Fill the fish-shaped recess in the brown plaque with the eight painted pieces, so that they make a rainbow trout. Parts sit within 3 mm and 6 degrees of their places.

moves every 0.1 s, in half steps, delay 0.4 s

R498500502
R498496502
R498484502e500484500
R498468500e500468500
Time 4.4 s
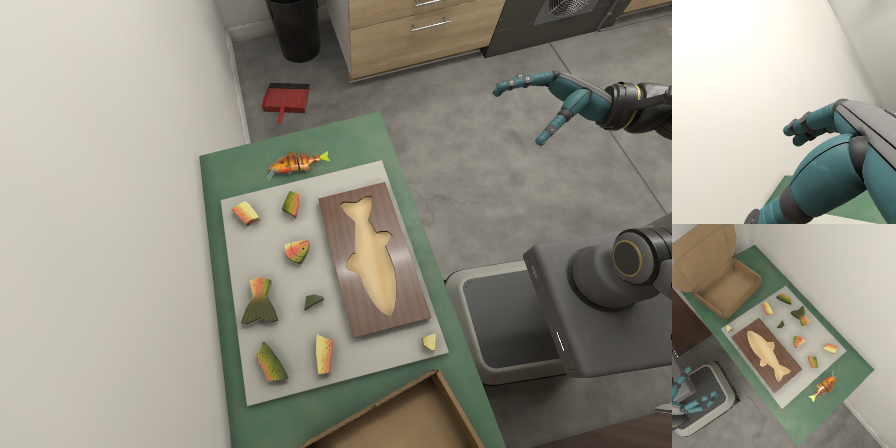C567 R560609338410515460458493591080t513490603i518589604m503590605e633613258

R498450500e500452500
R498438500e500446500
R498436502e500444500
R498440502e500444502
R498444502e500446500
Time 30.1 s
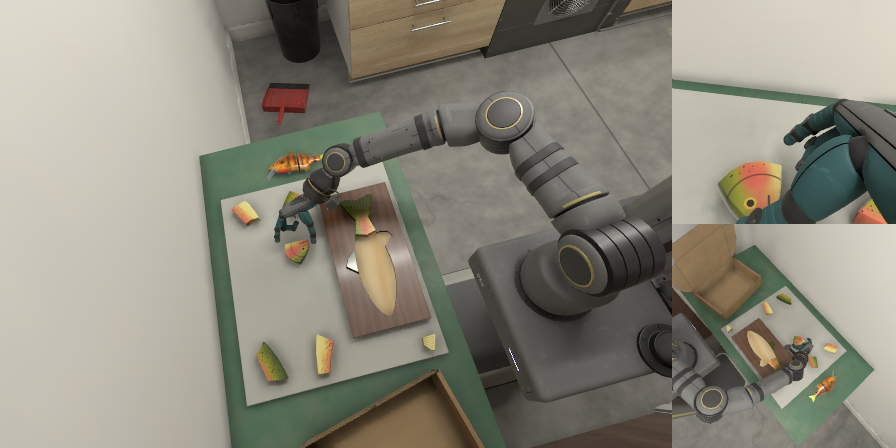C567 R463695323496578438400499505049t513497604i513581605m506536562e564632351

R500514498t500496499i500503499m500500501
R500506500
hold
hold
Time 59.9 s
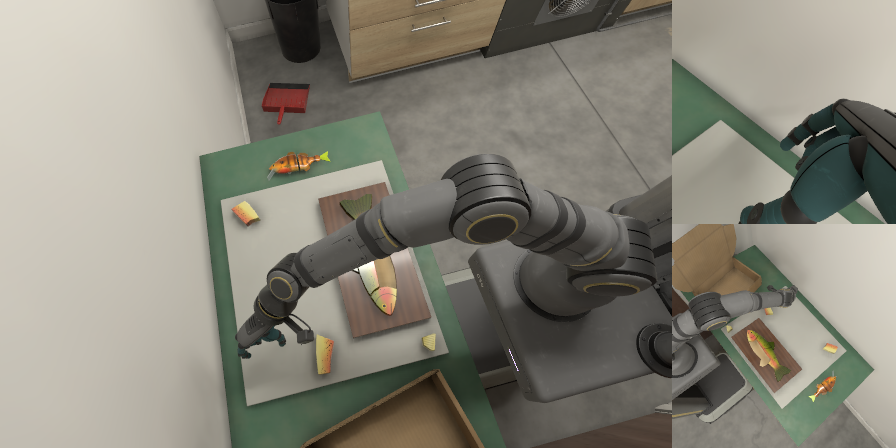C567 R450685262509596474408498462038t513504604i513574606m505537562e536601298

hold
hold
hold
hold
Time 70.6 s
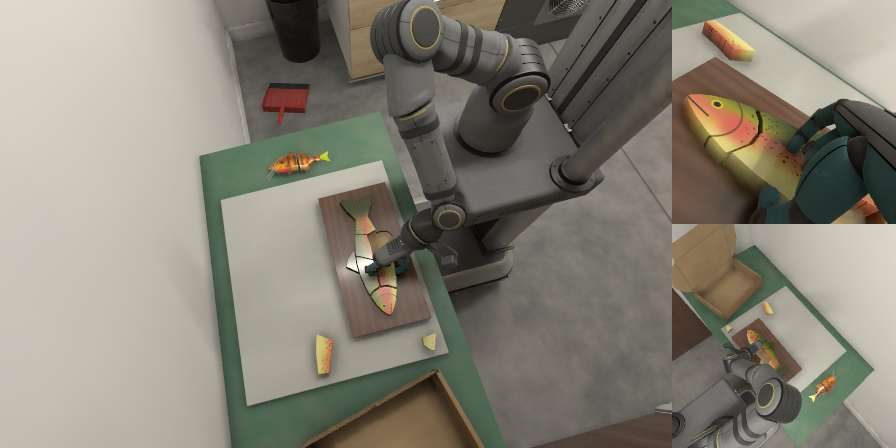C567 R514700303495596473401491486022t514516591i514563591m505538553e520600370

Rt500501500i500498500
Rt500499500i500501500e497504506
Rt500498500i500502500
Rt500498500i500503500
R500496500t499497500i499503500
R505480494498502500500t499494501i499507502m500499502
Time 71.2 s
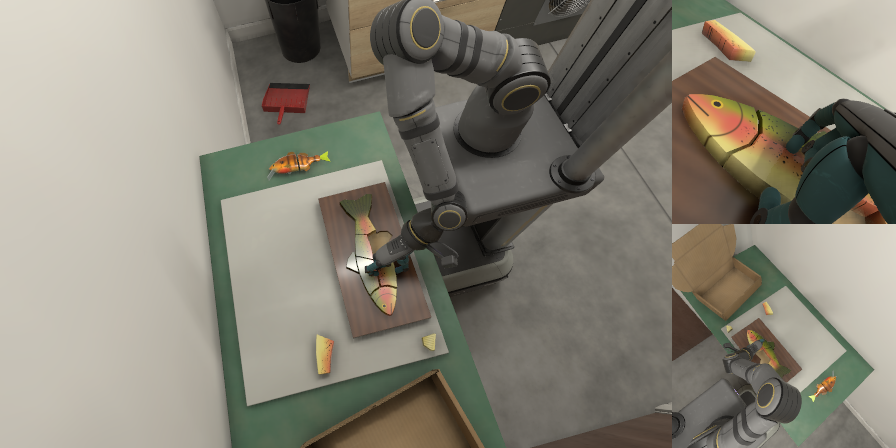C567 R515700303495596473401491486022t513515591i514563591m505538553e520600369

R512466483494504497500t500495501i499507502m500499505
R530460455482508494500i500504501m500498506
R547466428473512491500m500499506e495518465
R563480401463518491500m500500505e486544438
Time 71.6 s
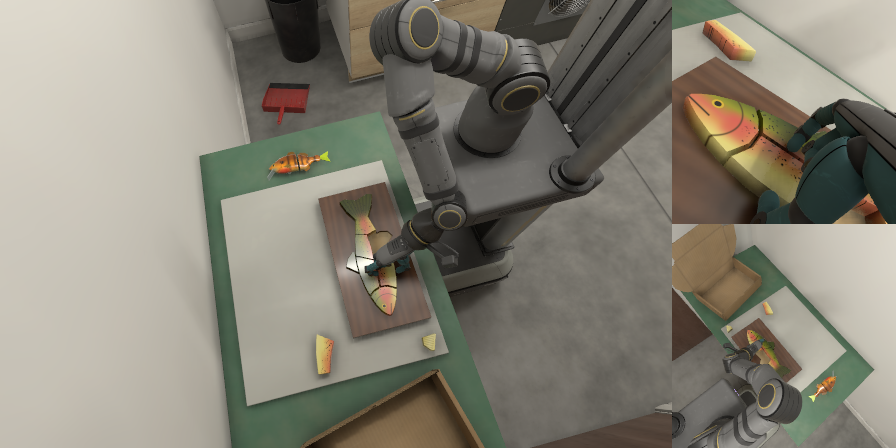C567 R515700303495596473401491486026t512513591i513566591m505538553e519600370

R570490392461520490500e487560419
R568502396461518492500e496566411
R561508407467516493500
R545516430474512496500
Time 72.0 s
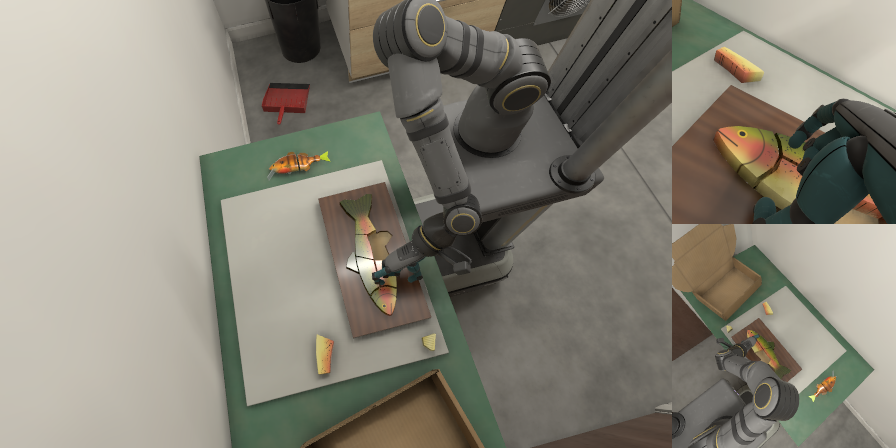C567 R520694294497593463401493492032t513508592i513571593m505536559e521599368

R529518450482508498500
R514514475490504499500
hold
hold
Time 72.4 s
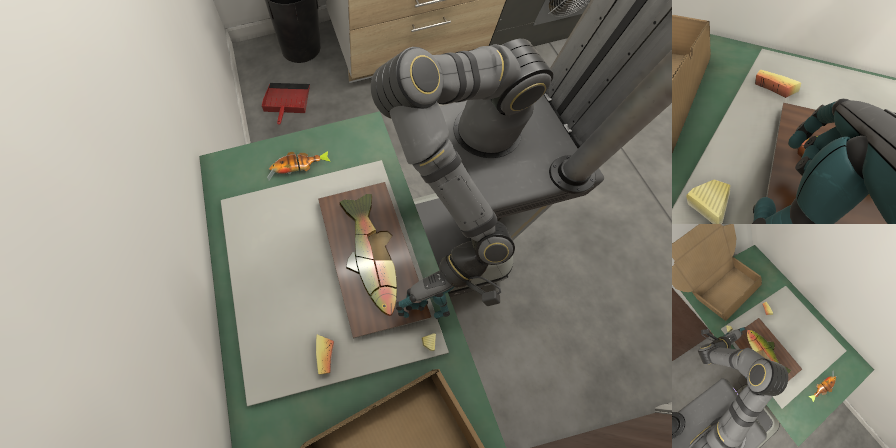C567 R532694276496583445400498504033t513508592i513571593m505536562e520609354

hold
hold
hold
hold
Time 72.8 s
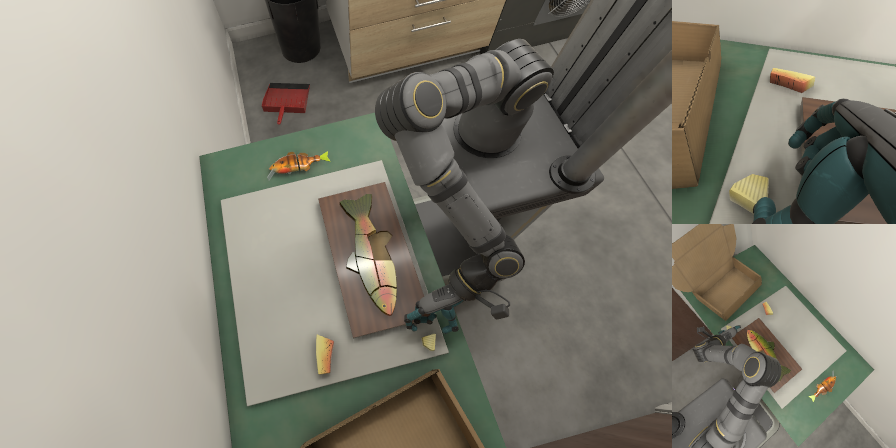C567 R534696271495580440400499507033t513508592i513571593m505536562e521615347

R498498502
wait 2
Ri499501501
Rt501497506i499505507
Rt502490511i499511511
Rt501485511i500515510
Rt499485506i501511505
Rt500491501i501504501
Rt499496500i501502500
Rt500498500
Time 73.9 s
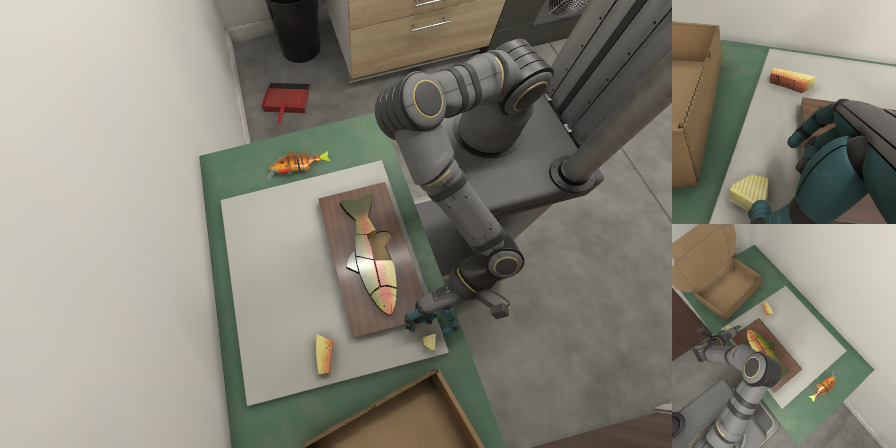C567 R534696271495580440400499507039t514505598i512577600m505536562e521614347

hold
hold
R500506496t500505501i500494501
R501514490t500510501i500488501
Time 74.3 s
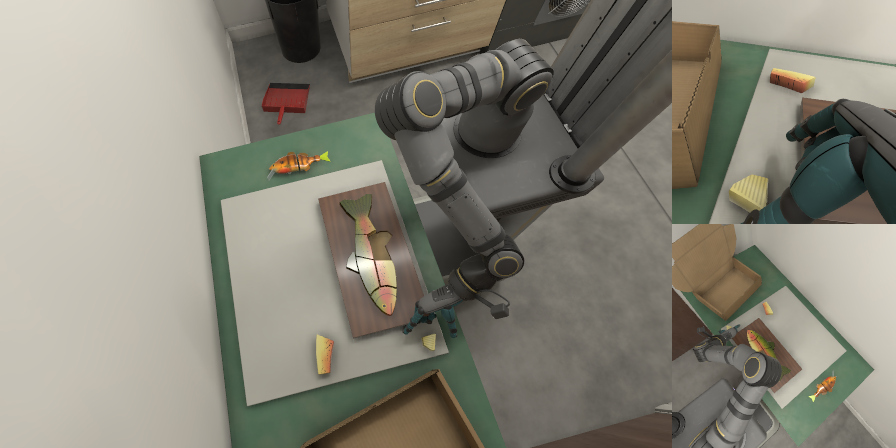C567 R534696271495580440400499507058t514491604i513586605m505536562e521614347

R503520486t499515501i500488501
R503522484t499513500i500491499
R503520488t500512500i500491499
R501518492t500502500i500498500
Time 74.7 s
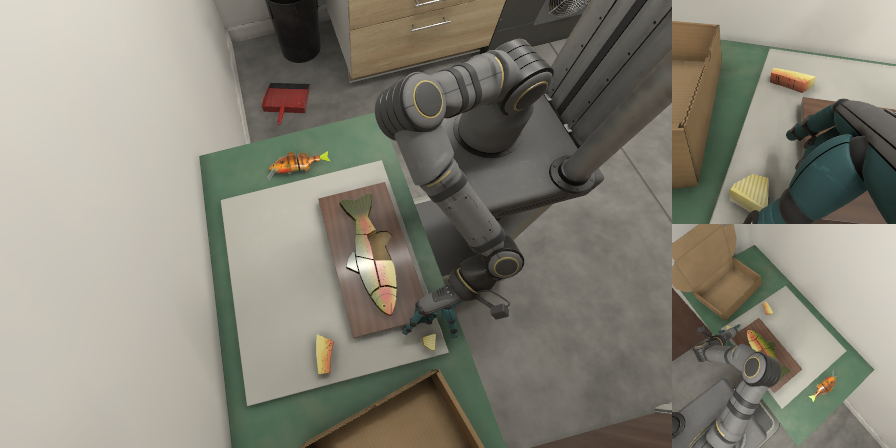C567 R534696271495580440400499507059t513491603i513588604m505536562e521615347

R498516500t500507500i500493500m500500499
R498512502t500504500m500500501
R500506502t500503500
Rt500499500i500499500m500500501
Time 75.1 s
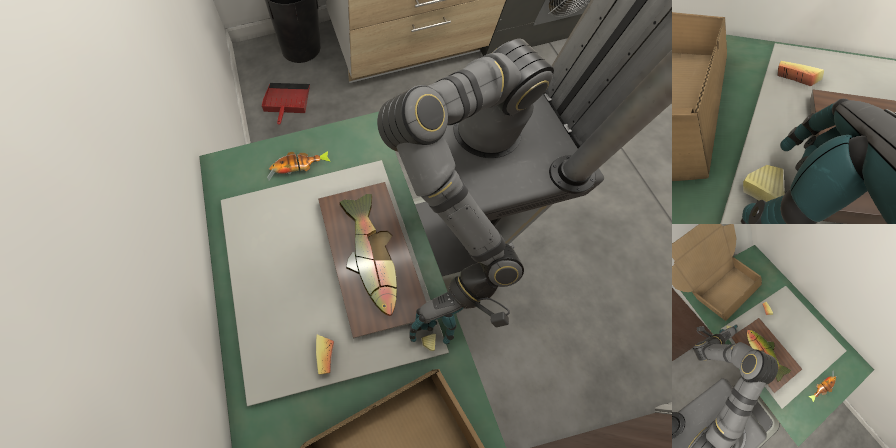C567 R535700268495580440400499507034t513508604i513572605m505536562e522618344

Rt500504500i500495500m500500499
Rt500501500i500499500m500501500
Rt500502500i500497500
Rt500502500i500498500
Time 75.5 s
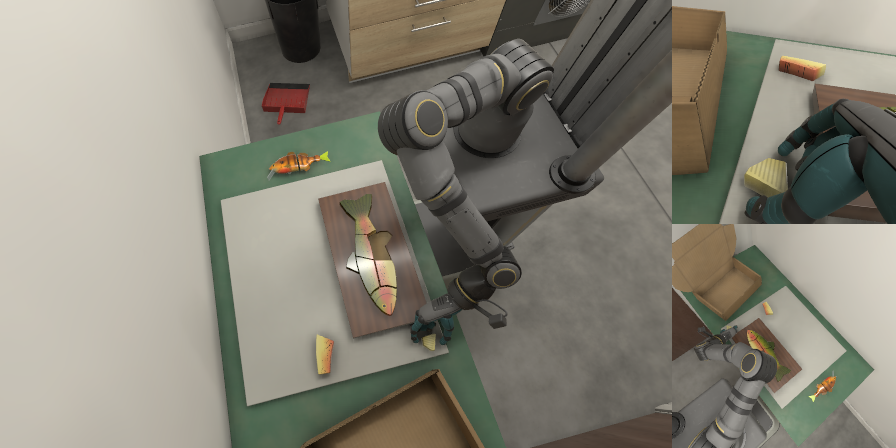C567 R535702268495580440400499507027t513511605i513567605m505536563e522619343

R498500502t500507500i500492500
Rt500512500i500489500
Rt500512500i500490500m500499500
R500500502t500503499i500497499
Rt500506498i501493498m500500498
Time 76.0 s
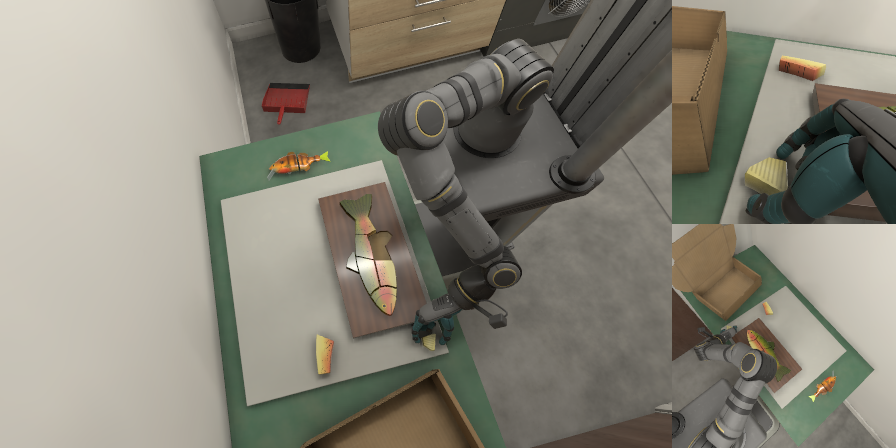C567 R535702268495580440400499507024t513513605i513563605m505537563e522619343

Rt501511496i502488496m500500497
Rt501513497
R500496502t501513497i502487497m500500497
R500486502m500500497
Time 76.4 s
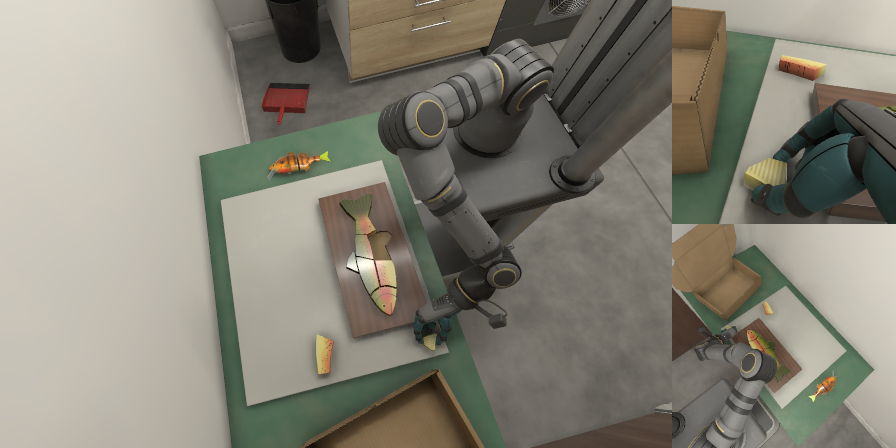C567 R535702268495580440400499507013t513520605i513556605m505536563e522619343

R498474504500504500500i501487496
R495464514500518500500m500500497e499488506
R491460527500534500500e502494500
R488462543500552500500e505502492
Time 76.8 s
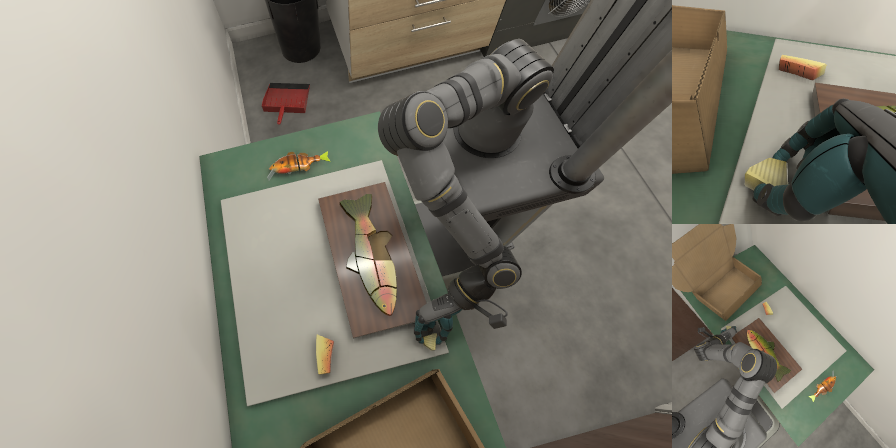C567 R535702268495580440400499507012t513522604i513555605m505537559e522620343

R485468553500566500500m500500498e507508485
R485476559500574500500e510510481
R482480561500578500500e520498474
R480484560500578502500m500501498e533480469
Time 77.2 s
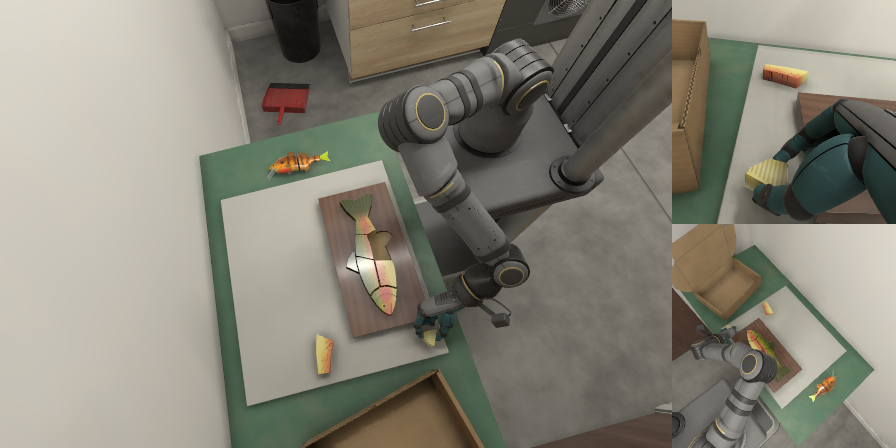C567 R534697271488580441402499519012t513521604i513555605m506537556e522618344

R480484560500580502500e541462470
R480488560500580502500e543458472
R480488560500580500500e542458478
R479490558500580500500e536464483
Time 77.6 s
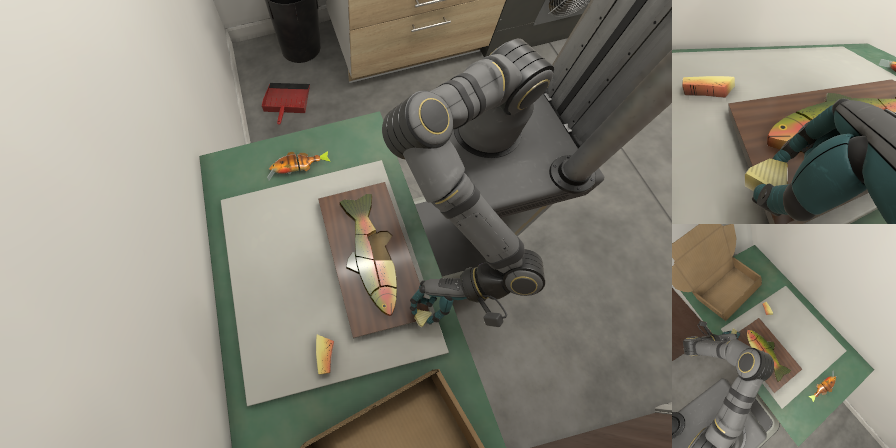C567 R531692281465580451418499558012t513521604i513555605m506537554e524618341

R479490558500580500500e529474487
R477492558500582500500e514484495
R475494558500580498500
R475496558500580498500
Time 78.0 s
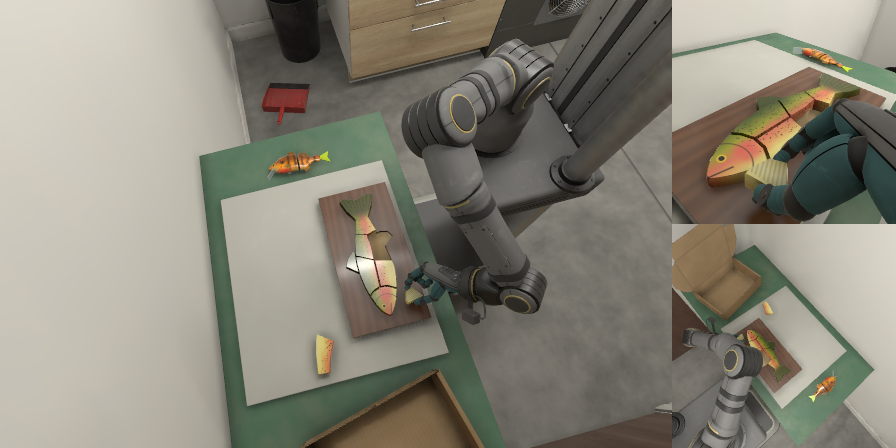C567 R527691291446579472453499588012t513521604i513555605m506538553e530612336

R475498558502578500500e481508514
R475500558502580500500e485504515
R473502558500578500500
R473502558500578500500
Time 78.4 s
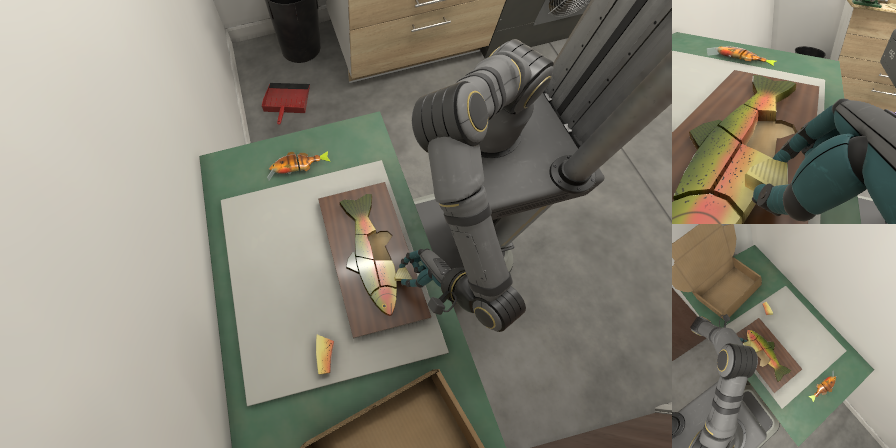C567 R523689302439580500499499600012t513521604i513555605m506538553e533608336

R473504558500576500500
R475508554500570500500
R478512548500562500500
R483514537500546500500
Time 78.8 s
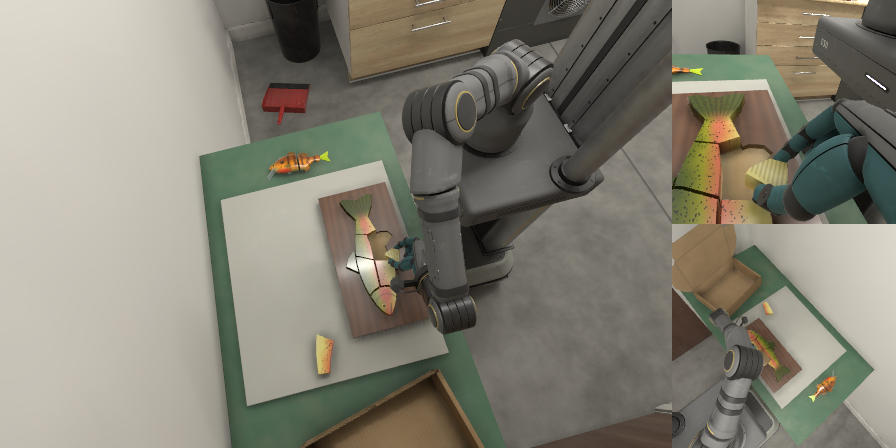C567 R519690313446579528544499590012t513521604i513555605m506538553e530609338

R488516525500532500500
R493512515500518500500
hold
hold
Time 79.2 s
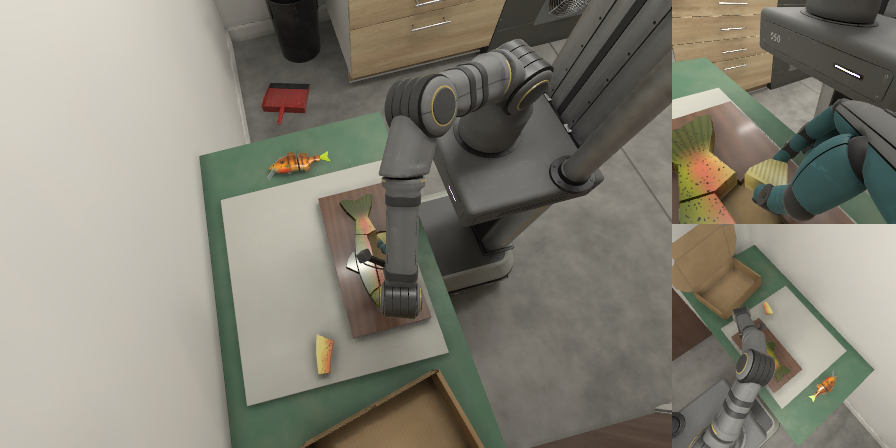C567 R515691322461579547576499564012t513521604i513555605m506538553e524611344

hold
hold
R498504502500498500500
R498508502
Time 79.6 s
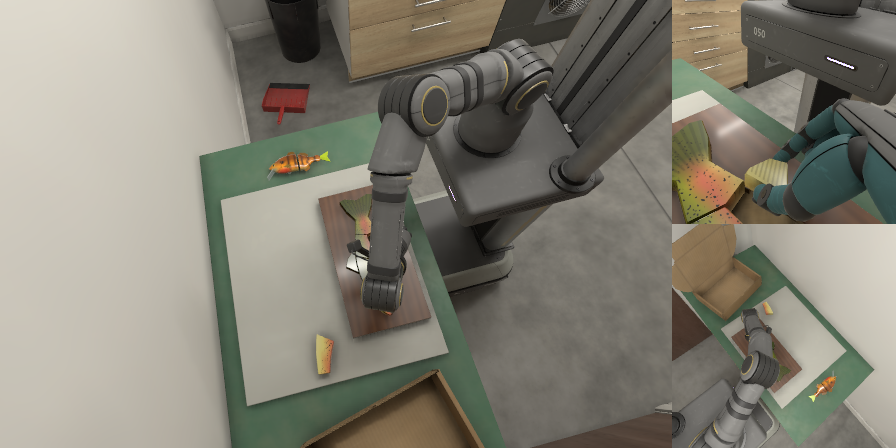C567 R514693325467579551583499556012t513521604i513555605m506538553e522613346

R498512502500496500500
R498514502500496500500
R498514500500494500500
R498514500
R500512500
R500512502500498500500
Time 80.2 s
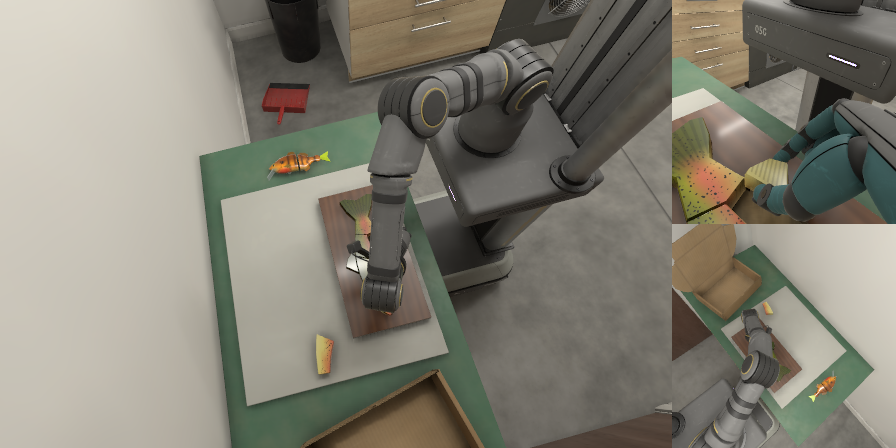C567 R514694325466579551583499556012t513521604i513555605m506538553e522613346

R504510504
R505508507
R509506509
R509504511
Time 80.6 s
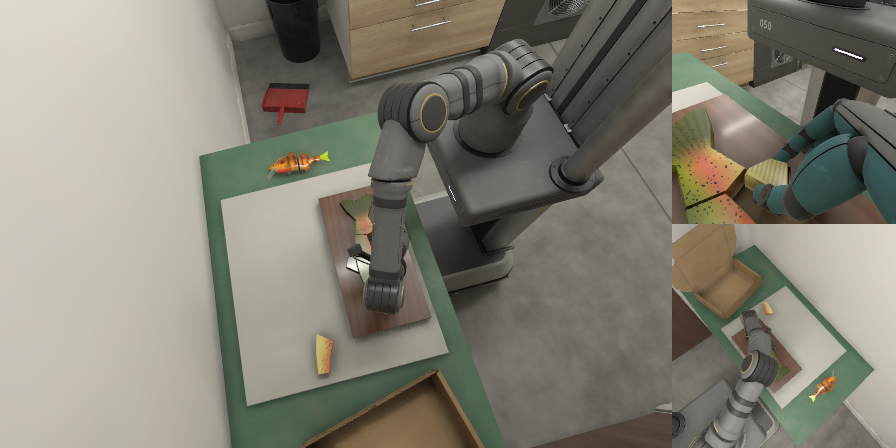C567 R514697324465579550581499558012t513521604i513555605m506538553e522615345

R509504511
R509502509
hold
R504500504
